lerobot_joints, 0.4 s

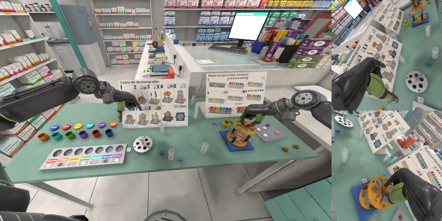R joints 81 60 -76 81 105 -64 -36, 551 -311 140, 0 0 -100, 62 78 0, 3, tips 15 35 124, 16 60 125, 7 45 63, -10 43 56, -22 42 51. L joints 95 72 -83 116 90 -63 11, 453 249 203, 0 0 -100, -82 58 0, 65, tips 15 7 124, 15 -101 125, 6 -43 74, -10 -40 66, -21 -39 59. Torso joints 458. Base. Camera 106 15 556, 74 14 -65, 19 -98 0
{"right_j1.pos": 80.7, "right_j2.pos": 59.9, "right_j3.pos": -76.0, "right_j4.pos": 80.8, "right_j5.pos": 105.1, "right_j6.pos": -63.7, "right_j7.pos": -35.6, "right_grip.pos": 3, "right_thumb_x.pos": 15.1, "right_thumb_y.pos": 34.7, "right_thumb_z.pos": 124.1, "right_index_x.pos": 15.5, "right_index_y.pos": 60.3, "right_index_z.pos": 125.2, "right_middle_x.pos": 6.8, "right_middle_y.pos": 45.5, "right_middle_z.pos": 63.1, "right_ring_x.pos": -10.1, "right_ring_y.pos": 43.3, "right_ring_z.pos": 55.6, "right_little_x.pos": -22.0, "right_little_y.pos": 42.1, "right_little_z.pos": 50.8, "left_j1.pos": 94.8, "left_j2.pos": 71.7, "left_j3.pos": -83.2, "left_j4.pos": 116.4, "left_j5.pos": 89.8, "left_j6.pos": -63.0, "left_j7.pos": 11.1, "left_grip.pos": 67, "left_thumb_x.pos": 15.0, "left_thumb_y.pos": 7.4, "left_thumb_z.pos": 124.2, "left_index_x.pos": 15.0, "left_index_y.pos": -101.4, "left_index_z.pos": 125.1, "left_middle_x.pos": 6.4, "left_middle_y.pos": -43.1, "left_middle_z.pos": 74.5, "left_ring_x.pos": -9.8, "left_ring_y.pos": -40.2, "left_ring_z.pos": 65.9, "left_little_x.pos": -21.3, "left_little_y.pos": -38.8, "left_little_z.pos": 59.4, "t1.pos": 458.2, "forward.pos": 0.0, "left.pos": 0.0, "turn_left.pos": 0.0}

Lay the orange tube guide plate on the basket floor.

{"right_j1.pos": 80.1, "right_j2.pos": 60.1, "right_j3.pos": -76.0, "right_j4.pos": 80.8, "right_j5.pos": 105.0, "right_j6.pos": -63.2, "right_j7.pos": -36.0, "right_grip.pos": 0, "right_thumb_x.pos": 16.3, "right_thumb_y.pos": 46.8, "right_thumb_z.pos": 120.1, "right_index_x.pos": 17.4, "right_index_y.pos": 48.5, "right_index_z.pos": 121.1, "right_middle_x.pos": 6.8, "right_middle_y.pos": 45.5, "right_middle_z.pos": 63.0, "right_ring_x.pos": -10.2, "right_ring_y.pos": 43.6, "right_ring_z.pos": 55.3, "right_little_x.pos": -21.6, "right_little_y.pos": 42.1, "right_little_z.pos": 50.9, "left_j1.pos": 94.8, "left_j2.pos": 71.7, "left_j3.pos": -83.2, "left_j4.pos": 116.5, "left_j5.pos": 89.8, "left_j6.pos": -63.0, "left_j7.pos": 11.2, "left_grip.pos": 67, "left_thumb_x.pos": 15.0, "left_thumb_y.pos": 7.2, "left_thumb_z.pos": 124.3, "left_index_x.pos": 15.0, "left_index_y.pos": -102.2, "left_index_z.pos": 124.5, "left_middle_x.pos": 6.4, "left_middle_y.pos": -43.1, "left_middle_z.pos": 74.6, "left_ring_x.pos": -9.8, "left_ring_y.pos": -40.2, "left_ring_z.pos": 66.0, "left_little_x.pos": -20.6, "left_little_y.pos": -38.9, "left_little_z.pos": 59.5, "t1.pos": 458.2, "forward.pos": 0.1, "left.pos": 0.1, "turn_left.pos": 0.0}
